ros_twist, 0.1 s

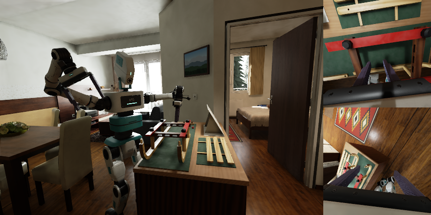R 407 -435 445, 26 32 -91, -60 -69 -42, 128. L 436 238 219, -11 -6 -99, 47 -88 1, 46. Base. Camera 1195 -729 504, -69 71 -14, 73 69 -5

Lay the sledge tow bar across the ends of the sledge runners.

right_twist: {linear: {x: 0.000, y: 0.000, z: 0.000}, angular: {x: 0.00, y: 0.00, z: 0.00}}
right_gripper: {position: 0.128}
left_twist: {linear: {x: -0.162, y: 0.128, z: -0.020}, angular: {x: -0.09, y: 0.13, z: 0.67}}
left_gripper: {position: 0.046}
cmd_vel: {linear: {x: 0.000, y: 0.000}, angular: {z: 0.00}}
